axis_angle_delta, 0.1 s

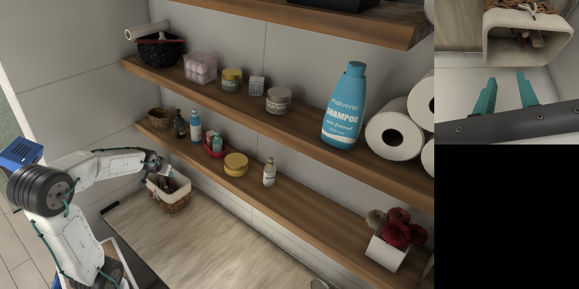R 632 235 243, 49 32 -81, -54 84 1, 33. Camera 261 -733 1137, 44 67 -59, 83 -56 -2

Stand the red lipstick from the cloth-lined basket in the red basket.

position: 1.0 2.8 -4.1; rotation: -0.18 0.26 0.95 4.7
